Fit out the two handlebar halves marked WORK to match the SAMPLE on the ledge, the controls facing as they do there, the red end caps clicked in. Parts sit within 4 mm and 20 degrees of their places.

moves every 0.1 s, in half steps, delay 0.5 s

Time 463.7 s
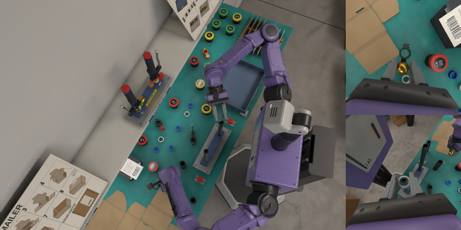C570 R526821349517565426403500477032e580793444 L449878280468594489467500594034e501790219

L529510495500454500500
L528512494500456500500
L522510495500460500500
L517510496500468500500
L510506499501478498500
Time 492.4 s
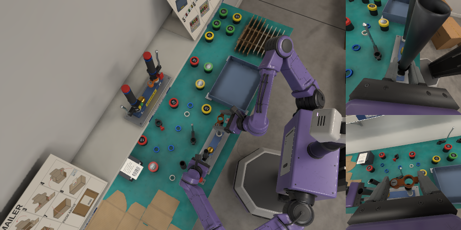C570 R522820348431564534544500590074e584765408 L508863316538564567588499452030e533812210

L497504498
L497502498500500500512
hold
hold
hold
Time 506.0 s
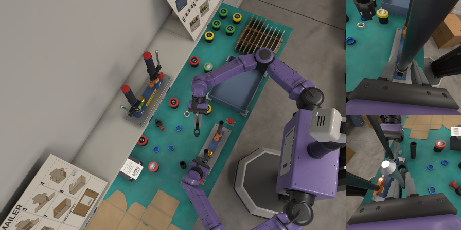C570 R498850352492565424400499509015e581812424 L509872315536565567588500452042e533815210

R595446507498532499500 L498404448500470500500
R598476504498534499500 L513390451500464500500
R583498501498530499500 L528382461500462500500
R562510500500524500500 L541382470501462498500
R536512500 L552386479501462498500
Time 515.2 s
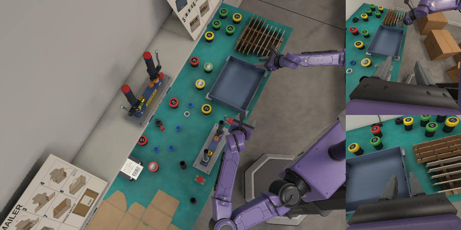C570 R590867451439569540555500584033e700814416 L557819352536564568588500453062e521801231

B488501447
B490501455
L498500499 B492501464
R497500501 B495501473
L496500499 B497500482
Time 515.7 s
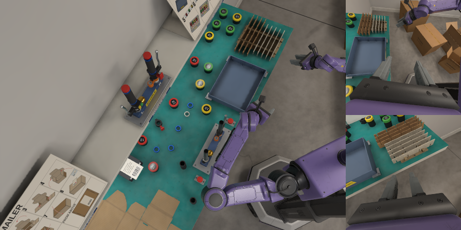C570 R638867453452569554575500566033e736814389 L580819366553564555572500431062e513801260

R494500501 L496500499
R496500499500498500500 B502500503
B509501514
B517501525
R495502504 B525501535
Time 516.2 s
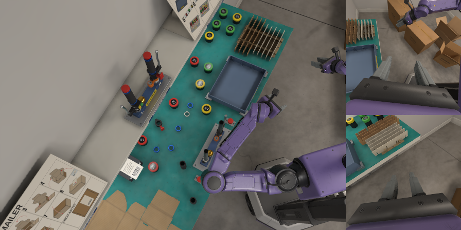C570 R664867449460569561584500555033e752814369 L594819370560564547562500422062e513801277

B532502544
R495502504 L496502502500498500500 B539502555
B545503562
B549503568
B552504574
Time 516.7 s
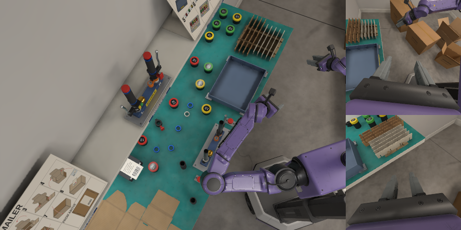C570 R654867453457569559580500559033e749814375 L588818371558564550565500424062e512802276

R496500499 B555504578
B557504580
L497500498 B557504580
R498500499 B555505580
B553504576
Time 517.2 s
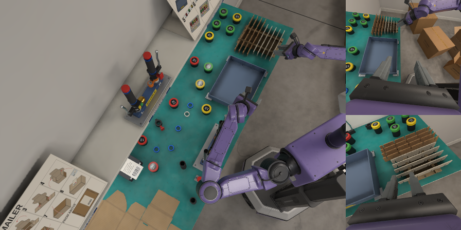C570 R607867471445569547565500576033e719814413 L561819377545564562581500442062e508802267

B550504570
B546503564
R503498499 B541503558
B535502548
B528502539
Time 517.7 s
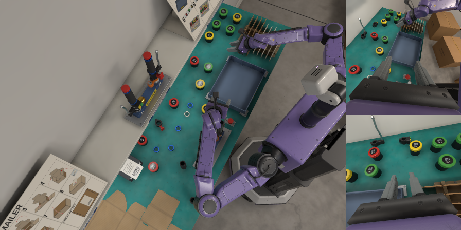C570 R540867477434569529540500592033e665814455 L524819374524564573595500468062e506802253

L506498499 B520501528
R504498501 B512501517
R508498503 L506498502
hold
L503498502
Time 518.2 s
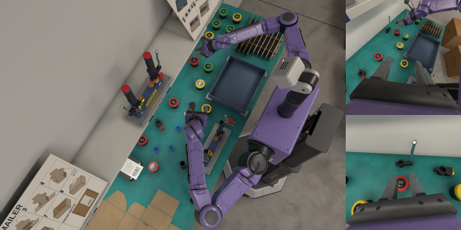C570 R491867470429569514519500598033e615814476 L498819365508564576599500489062e507802242

hold
L497500501500502500500
hold
hold
hold
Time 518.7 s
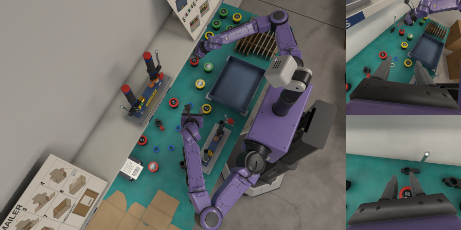C570 R484867468428569511516500599033e604814479 L494819363505564577600500493062e507802241

R499496516499506497500 L490512501500494500500 B500500500
R498494537499512494500 L475528503500488500500
R500494559498520492500 L451552506500480500500
R503496569497526491500 L434572507500474500500
R503502562498528492500 L418588509500470500500
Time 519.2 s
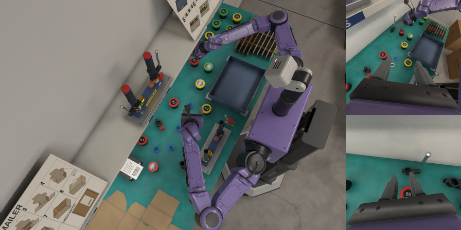C570 R483867467428569511515500599033e603814479 L494819363506564577600500493062e508802240

R500506548497524493500 L412594507500468500500
R499510528501518496500 L409598508499468502500
R497510515499510497500 L407598507499466502500
L408598509499466502500
L406596508500466500500
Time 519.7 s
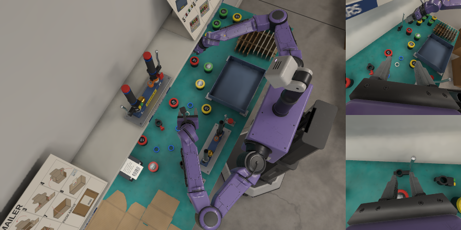C570 R483866477434572518527500596033e602813479 L485828364497564577600500505062e507803241

L406596508502466501500
L407596507502466501500
L413594505499468502500
Re498500499 L419588507499470502500e467534543
L435574505499472502500
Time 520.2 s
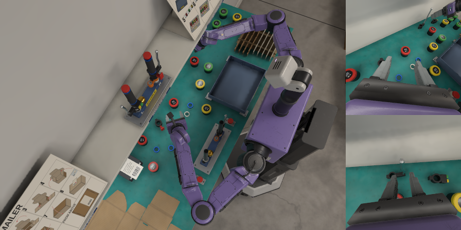C570 R483868482438574524537500593033e600813479 L466849366478564573596500528062e502805245

L450558503502476501500
L471536500502484501500
L486518500
hold
L498500499500498500500
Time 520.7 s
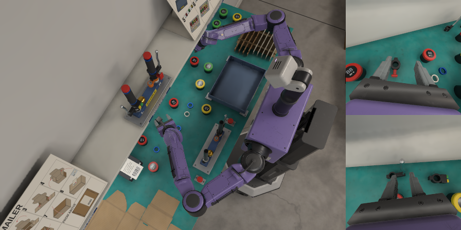C570 R483868482438574524537500593033e600813479 L447869368462565566587500550062e494809254

hold
hold
L500500500
hold
hold
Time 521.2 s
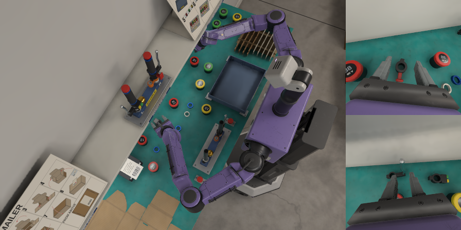C570 R483868482438574524537500593033e600813479 L442875368456564563582500557062e492814258

hold
Re494478501
Re490458501 Le500502500
Re489446498
Re486440496
Re483440494
Re482438491
R500500500e482438488
Re475436484
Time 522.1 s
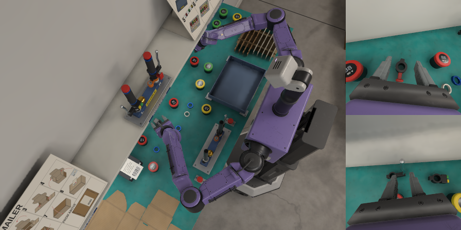C570 R483868482438574524537500593033e599810479 L442875368456564563582500558062e492814258

Re471432479
Re467430474
Re466430468
R502498501e471444471
Re483466482
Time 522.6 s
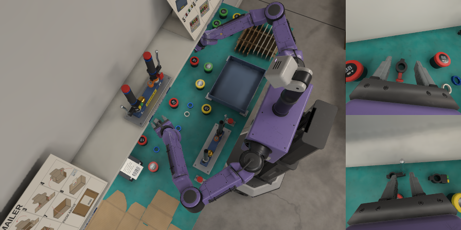C570 R483868482438574524537500593033e595797477 L442875368456564563582500558062e492814258

hold
hold
hold
hold
R485504505 L497512505
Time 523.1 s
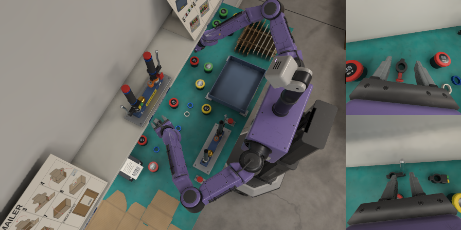C570 R483868482438574524537500593033e589783472 L441875368456564563582500558062e492814258

R469510511 L492524512
R452522519 L491540513
R445534522 L491550513500502500500
R456538517 L496550507
R472536510 L498540503
